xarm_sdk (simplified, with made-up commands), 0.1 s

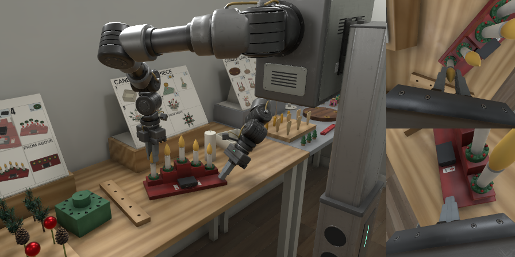R 326 55 812, 29 55 -78, 88 -48 0, 0. L 507 238 902, 0 0 -100, -100 1 0, 21. Base. Camera -339 942 1432, 63 -69 -36, -74 -67 -2
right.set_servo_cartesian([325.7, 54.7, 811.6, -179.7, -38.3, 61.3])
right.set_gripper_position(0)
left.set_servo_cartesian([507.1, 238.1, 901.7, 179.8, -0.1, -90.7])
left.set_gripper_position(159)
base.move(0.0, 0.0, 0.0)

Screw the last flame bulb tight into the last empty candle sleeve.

right.set_servo_cartesian([325.9, 54.1, 807.5, -179.8, -37.9, 61.3])
right.set_gripper_position(1)
left.set_servo_cartesian([508.0, 238.9, 900.6, 179.8, -0.1, -115.9])
left.set_gripper_position(0)
